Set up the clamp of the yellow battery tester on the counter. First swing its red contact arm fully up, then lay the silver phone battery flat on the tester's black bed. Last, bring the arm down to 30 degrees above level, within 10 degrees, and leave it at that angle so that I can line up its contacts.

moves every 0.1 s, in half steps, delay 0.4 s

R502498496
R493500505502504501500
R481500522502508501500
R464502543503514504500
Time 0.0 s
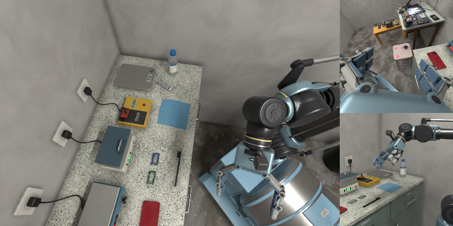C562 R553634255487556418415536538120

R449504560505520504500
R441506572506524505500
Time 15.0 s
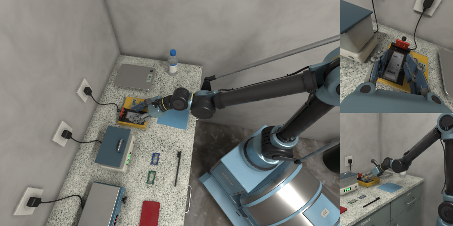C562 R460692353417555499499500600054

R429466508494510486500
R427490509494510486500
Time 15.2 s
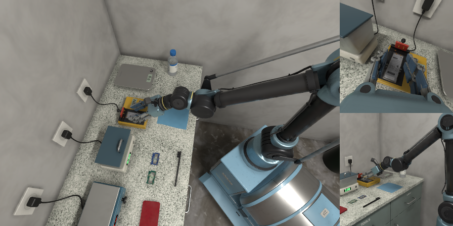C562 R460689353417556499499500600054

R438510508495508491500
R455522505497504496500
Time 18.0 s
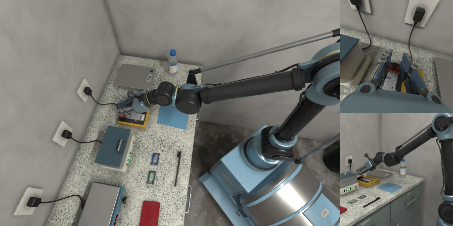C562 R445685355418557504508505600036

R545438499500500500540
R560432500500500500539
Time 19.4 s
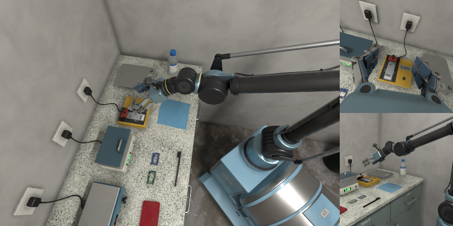C562 R465665356418557504508505600100

hold
hold
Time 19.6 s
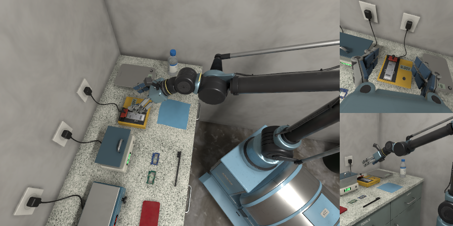C562 R465665356418557504508505600100

hold
hold
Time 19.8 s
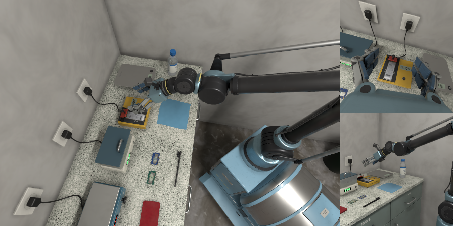C562 R465665356418557504508505600100

done
